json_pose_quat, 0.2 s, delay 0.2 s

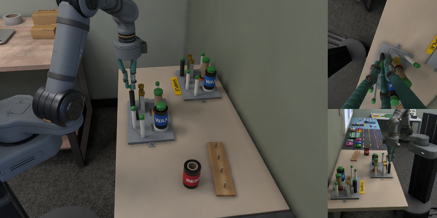R 501 33 136, -1 0 -100, 86 50 0, 17. Base. Camera 11 -723 718, 52 58 -62, 75 -66 0
{"arm": {"position": [0.501, 0.033, 0.136], "rotation": [0.003, -0.498, -0.867, 0.001], "gripper": 0.017}, "base": [0.000, 0.000, 0.000]}

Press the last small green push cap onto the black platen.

{"arm": {"position": [0.501, 0.033, 0.134], "gripper": 0.008}}
